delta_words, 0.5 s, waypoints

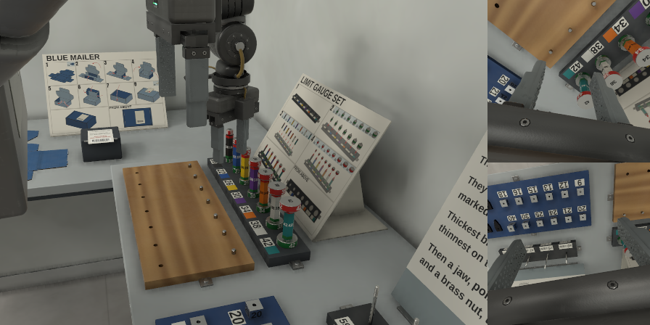R -69 154 513, 0 100 0, -40 0 92, 110. L -16 344 808, 1 100 0, 67 0 74, 54. Base. Camera 540, 1 41 91, 100 -3 0

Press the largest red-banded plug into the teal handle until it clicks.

R near 1 L left 13 up 2 away 1 tipaway 0 B500500500
